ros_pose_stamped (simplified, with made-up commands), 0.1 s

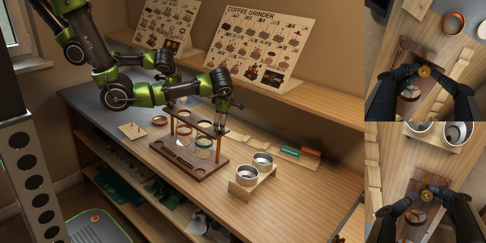R 513 -460 1022, 1 0 -100, -90 -43 0, 22, tips 0 -19 144, 12 16 145, -12 23 147. L 512 -170 1021, 1 0 -100, 92 40 1, 21, tips 0 19 145, 12 -19 147, -12 -19 146. Base. Camera -247 -1043 1623, 58 62 -52, 73 -68 0
right_pose: {position: {x: 0.5131, y: -0.4602, z: 1.0216}, orientation: {x: -0.845, y: 0.535, z: -0.002, w: 0.002}}
right_gripper: {position: 0.0216}
right_thumb: {thumb_x: 0.0000, thumb_y: -0.0193, thumb_z: 0.1442}
right_index: {index_x: 0.0115, index_y: 0.0157, index_z: 0.1454}
right_middle: {middle_x: -0.0115, middle_y: 0.0232, middle_z: 0.1466}
left_pose: {position: {x: 0.5117, y: -0.1697, z: 1.0211}, orientation: {x: 0.549, y: 0.836, z: 0.002, w: 0.002}}
left_gripper: {position: 0.0211}
left_thumb: {thumb_x: 0.0000, thumb_y: 0.0192, thumb_z: 0.1446}
left_index: {index_x: 0.0115, index_y: -0.0194, index_z: 0.1465}
left_middle: {middle_x: -0.0115, middle_y: -0.0185, middle_z: 0.1461}
base: {forward: 0.0000, left: 0.0000, turn_left: 0.000}

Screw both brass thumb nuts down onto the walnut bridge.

right_pose: {position: {x: 0.5126, y: -0.4593, z: 1.0216}, orientation: {x: -0.886, y: 0.463, z: -0.001, w: 0.002}}
right_gripper: {position: 0.0337}
right_thumb: {thumb_x: 0.0000, thumb_y: -0.0250, thumb_z: 0.1451}
right_index: {index_x: 0.0115, index_y: 0.0267, index_z: 0.1464}
right_middle: {middle_x: -0.0115, middle_y: 0.0252, middle_z: 0.1466}
left_pose: {position: {x: 0.5113, y: -0.1689, z: 1.0213}, orientation: {x: 0.463, y: 0.886, z: 0.002, w: 0.001}}
left_gripper: {position: 0.0202}
left_thumb: {thumb_x: 0.0000, thumb_y: 0.0187, thumb_z: 0.1444}
left_index: {index_x: 0.0115, index_y: -0.0185, index_z: 0.1462}
left_middle: {middle_x: -0.0115, middle_y: -0.0185, middle_z: 0.1460}
base: {forward: 0.0001, left: 0.0001, turn_left: 0.000}
